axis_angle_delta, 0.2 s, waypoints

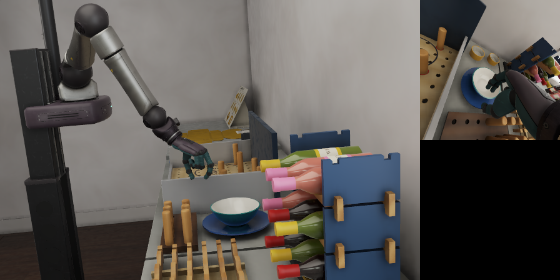R 481 -258 168, 7 -3 -100, 95 -32 8, 34, tips 15 22 124, 24 71 125, 6 71 125, -10 40 66, -21 39 60. Base. Camera 497 -1664 556, 2 98 -19, 100 -4 -8

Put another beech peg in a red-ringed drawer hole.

position: -3.1 -6.3 -0.6; rotation: -0.05 -0.14 -0.99 7.1; gripper: 3.4; thumb: 0.0 0.0 0.0; index: 0.0 0.0 0.0; middle: 0.0 0.0 0.0; ring: 0.0 0.0 0.0; little: 0.0 0.0 0.1
base: 0.0 0.0 0.0
